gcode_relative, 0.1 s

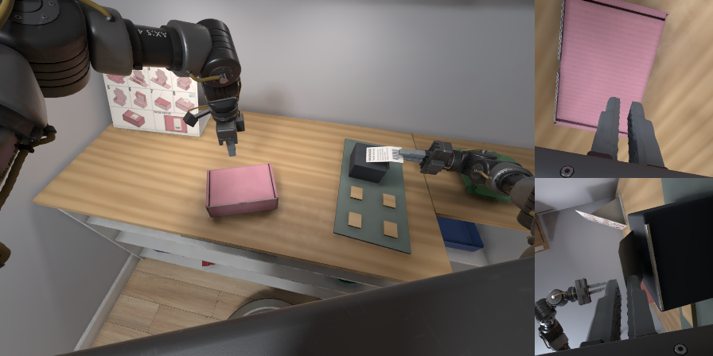R 535 -555 121, 49 86 -13, -6 -12 -99, 8. L 575 14 201, 0 0 -100, 100 -3 0, 10. Head -10 53. Camera 125 -14 646, 59 -10 -80, -17 -98 0

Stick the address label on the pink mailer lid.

T1 G91 G1 X-1.6 Y5.8 Z13.8 A1.2 B-0.5 C-1.0 S0.0
T2 G91 G1 X0.0 Y0.1 Z0.0
